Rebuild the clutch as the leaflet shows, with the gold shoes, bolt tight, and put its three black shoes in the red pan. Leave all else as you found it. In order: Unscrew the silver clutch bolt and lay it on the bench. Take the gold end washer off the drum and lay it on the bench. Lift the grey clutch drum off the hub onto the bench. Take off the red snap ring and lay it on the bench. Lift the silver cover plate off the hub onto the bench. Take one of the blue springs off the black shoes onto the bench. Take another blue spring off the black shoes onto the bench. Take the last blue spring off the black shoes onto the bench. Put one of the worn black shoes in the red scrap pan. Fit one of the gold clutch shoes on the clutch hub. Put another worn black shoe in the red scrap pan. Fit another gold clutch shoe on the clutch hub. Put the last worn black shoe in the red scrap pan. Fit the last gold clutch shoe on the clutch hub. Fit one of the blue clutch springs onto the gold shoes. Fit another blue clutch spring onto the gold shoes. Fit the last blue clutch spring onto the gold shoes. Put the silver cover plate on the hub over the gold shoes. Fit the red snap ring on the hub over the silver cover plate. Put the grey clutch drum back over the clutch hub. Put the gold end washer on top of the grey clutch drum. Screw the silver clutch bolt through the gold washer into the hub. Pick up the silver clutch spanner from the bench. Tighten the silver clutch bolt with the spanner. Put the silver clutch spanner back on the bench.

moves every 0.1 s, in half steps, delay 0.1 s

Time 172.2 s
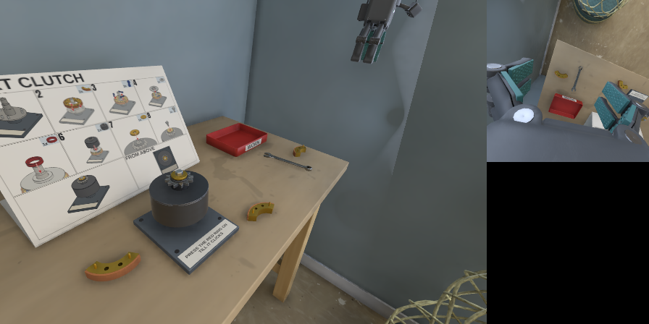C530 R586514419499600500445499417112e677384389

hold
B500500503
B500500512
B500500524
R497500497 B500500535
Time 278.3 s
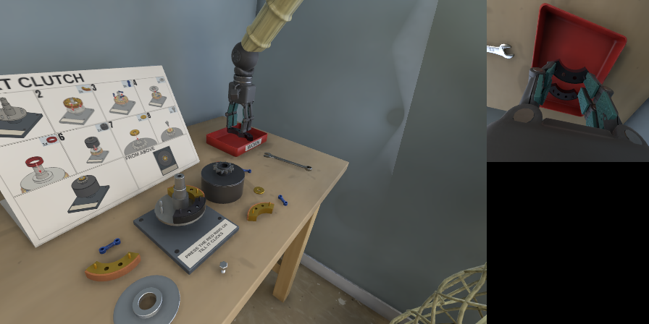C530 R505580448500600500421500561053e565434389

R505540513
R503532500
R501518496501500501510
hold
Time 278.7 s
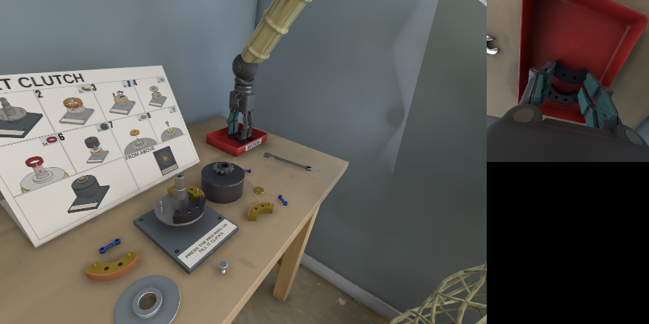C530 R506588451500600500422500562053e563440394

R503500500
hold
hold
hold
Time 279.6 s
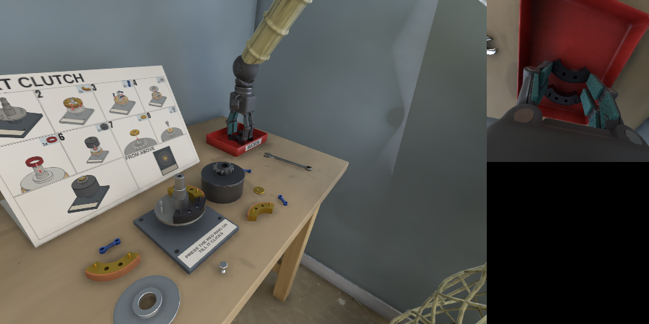C530 R506589451500600500422500562063e562441394

hold
hold
R501482499
R501466496
R503456481
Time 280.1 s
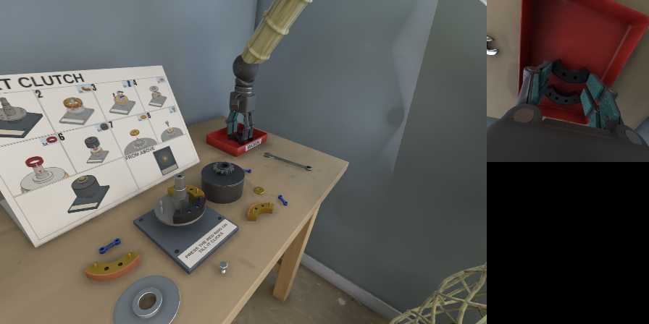C530 R506588451500600500422500562063e563440393

R504458463500496500500
R507468442500480500500
R510478425500464500500
R512484405500456500500
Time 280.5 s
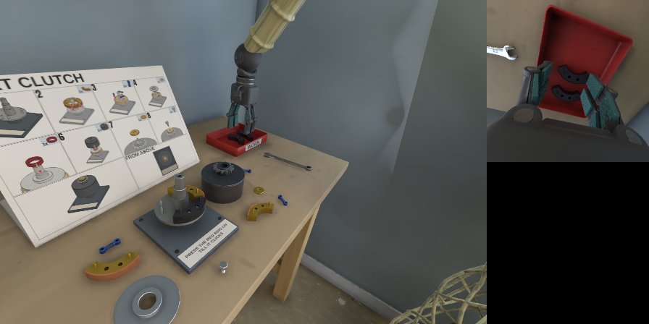C530 R507580444500600500418499557063e566432388

R515484389500456497500e522458461
R516484382500456497500e521460457
R515484380500456500500
R515486380500456500500
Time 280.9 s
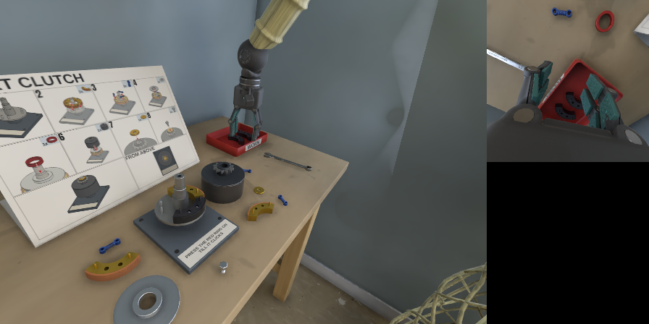C530 R509576421500600501404500528063e571423379

R516486382499454499500
R515486383499454499500
R515486383499456499500
R514486388499458499500
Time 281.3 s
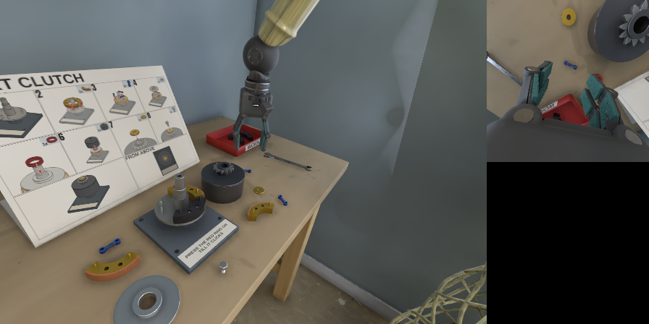C530 R512573395500600501400500493063e575416368

R514490393499458499500
R513504398499462499500
R511520402497466500500
R510536412497468500500
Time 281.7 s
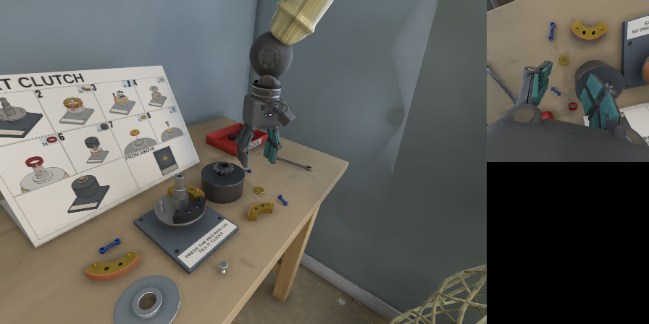C530 R515572372500600501407500463063e577412357

R510546425500472500500
R508540444500480500500
R504526463499486499500
R502512483
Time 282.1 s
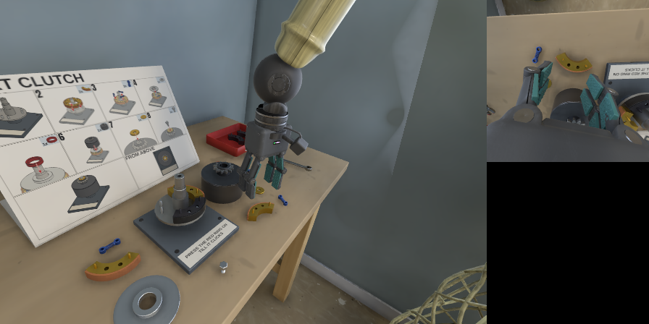C530 R517580355500600501417501445063e573416350

R501504496499498501500
hold
hold
R500510500
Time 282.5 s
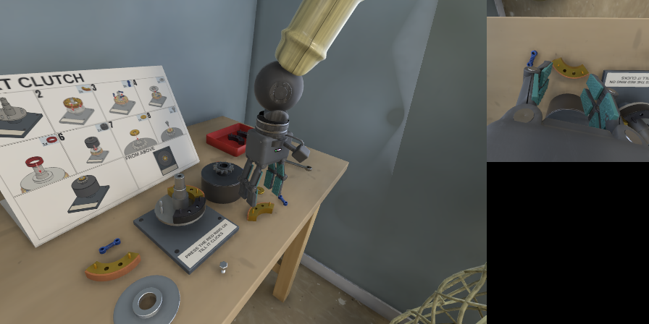C530 R517582353500600500418500442063e572417349

R499520501
R499528501
R497530500
R500522500500502500500
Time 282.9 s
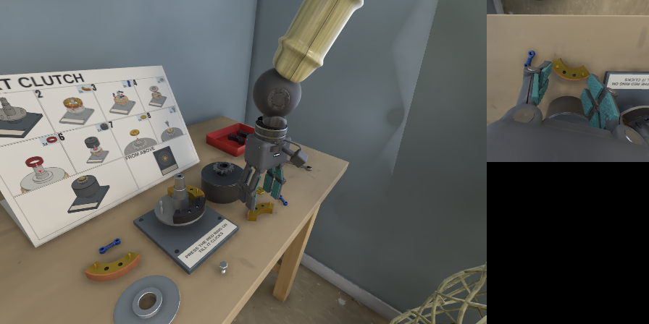C530 R517585353500600500418500442063e570420350

R500514500500502500481
R500506500500500500500
hold
hold
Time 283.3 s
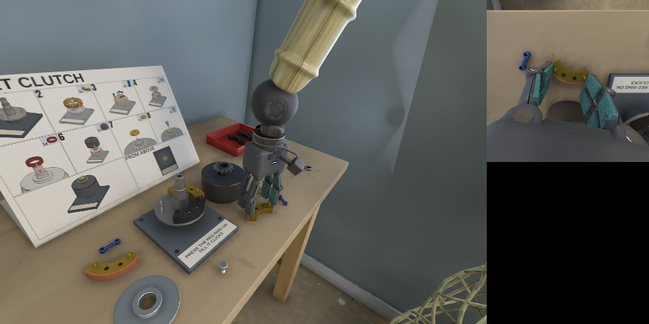C530 R517590353500600500418500443059e567423350

R501496499
R501482499e512486508
R500464500
R491450498
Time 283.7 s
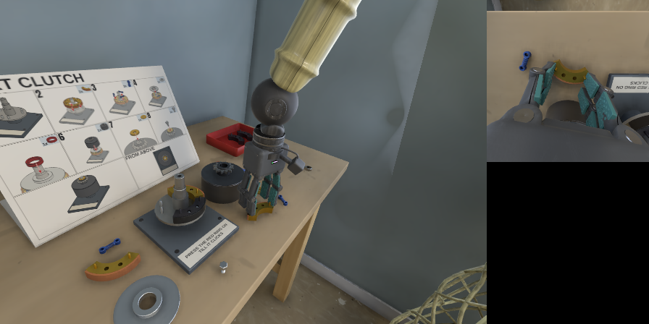C530 R517588353500600500418500443053e568422350

R477444492500496500500
R457442482500472500500
R438442476500444500500
R420438472500432500500
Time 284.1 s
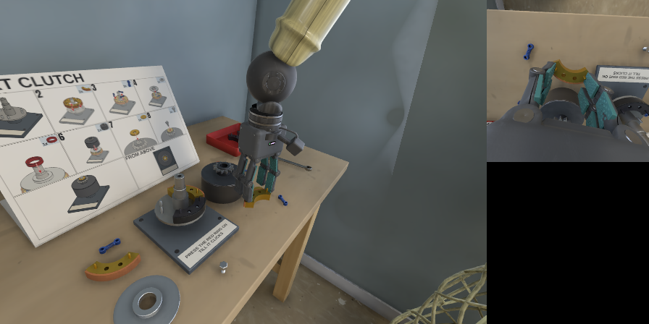C530 R512577352500600500423500436053e574416351

R408436467500430500500
R402432462500428500500
R404436463500430500500
R408448467499432501500
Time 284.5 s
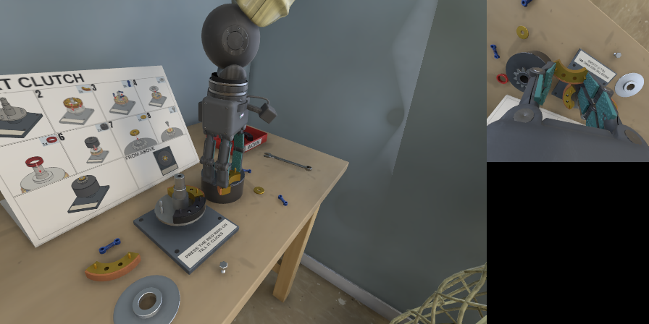C530 R496565346500600501460501408053e573417357

R414462470497436500500
R421482471497440500500
R428498472499446501500
R450516478500462503500
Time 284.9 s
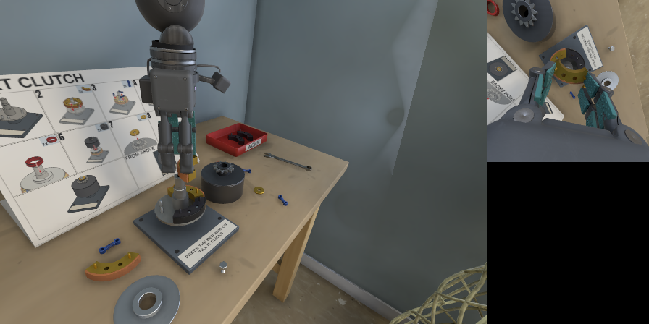C530 R474555338501600500515500401053e566425364

R470532486500478500500
R484550491500488500500e472542504
R488560495499492501500
R494556497
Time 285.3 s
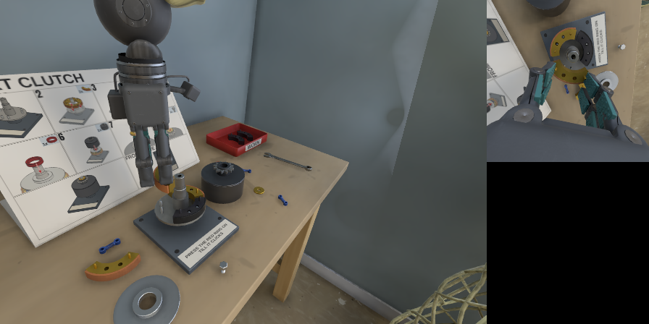C530 R466560335501600500534500406053e559435365

R500540497
R503518497
hold
hold
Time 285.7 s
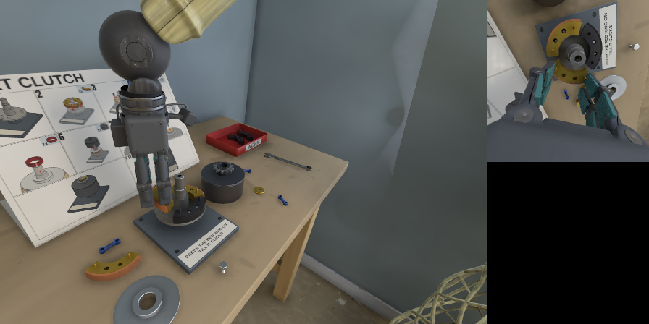C530 R465571335500600500536500407053e556440364

hold
R500500500
R500502500500498500500
R500506503
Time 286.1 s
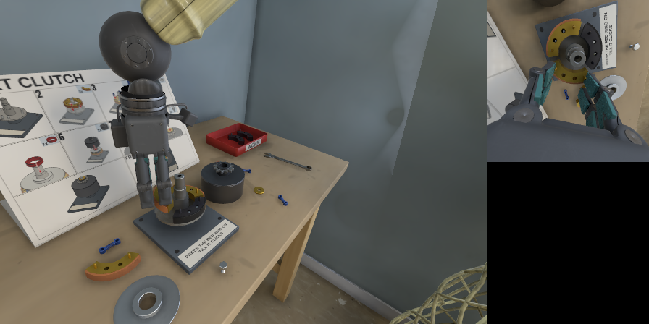C530 R465571335500600500536500407053e556440364

R500508503
R500508500
R501508499
R501508499
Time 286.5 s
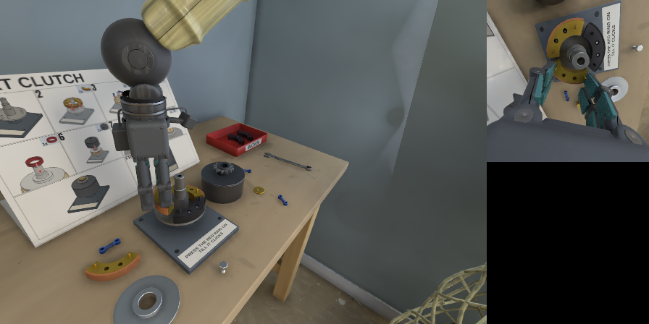C530 R464573335500600500537500407053e555441365

R501510499
R500510500
R500510500
R501508499
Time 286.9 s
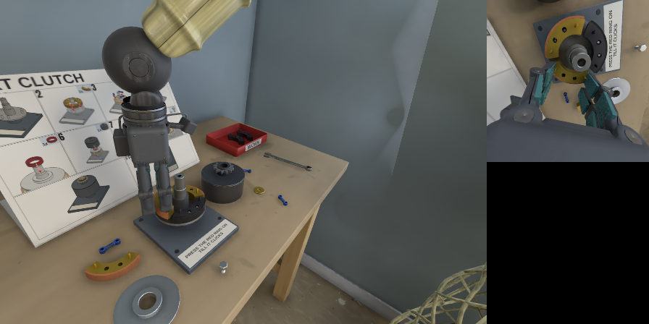C530 R464575335500600500537500407053e554443364

R503508500
R503508500
R500504500
R500498500
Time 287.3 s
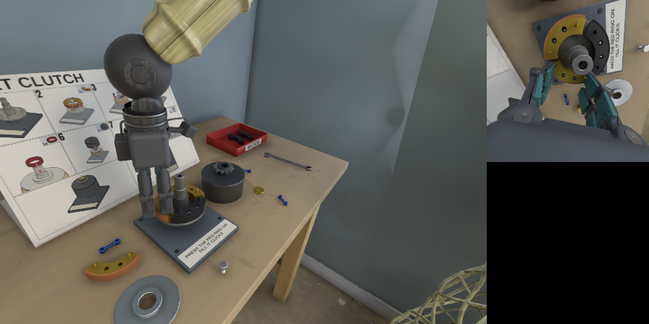C530 R465577335500600500537500407053e554443364

hold
hold
hold
hold
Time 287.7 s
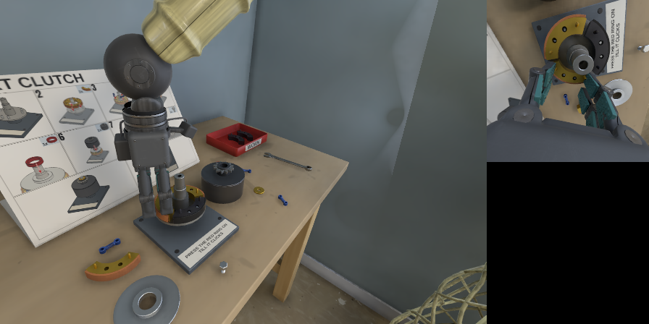C530 R464577335500600500537500407053e554443364

hold
R501500499500500500510
hold
hold
hold
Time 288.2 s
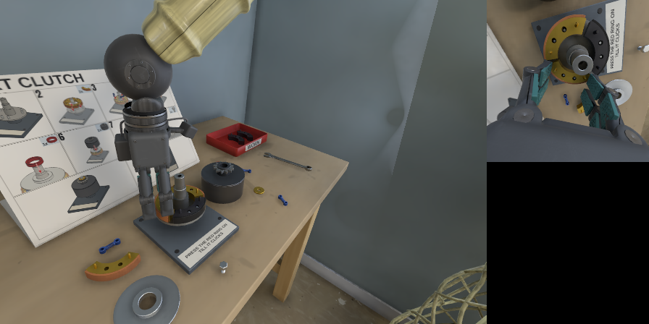C530 R465577335500600500537500407063e554443364

R500496500
R500480500
R501462499
R507448498500508500500
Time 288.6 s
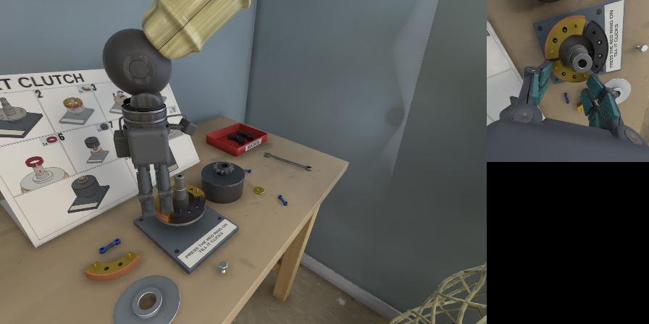C530 R464576335500600500537500407063e554443364

R515440498501520499500
R528438496503544500500
R544446491500566500500
R552468491500580500500
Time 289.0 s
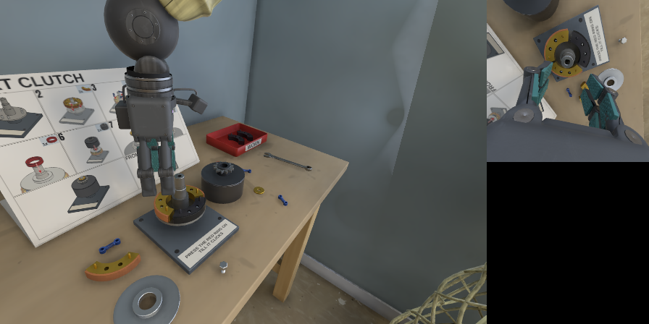C530 R468564335500600500521500402063e560433362

R552494494500584500500
R548524492501578499500
R544544494501570499500
R534546496500550500500
